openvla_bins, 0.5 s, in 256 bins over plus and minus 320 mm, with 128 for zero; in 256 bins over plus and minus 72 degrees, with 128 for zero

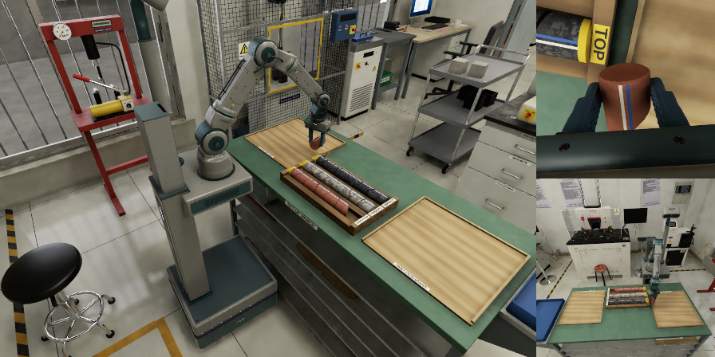R 233 -177 1520, 1 79 61, -80 -36 49, 49. Base. Camera 886, -1 -80 -60

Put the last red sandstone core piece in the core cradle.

141 158 84 127 97 103 88 128 128 128
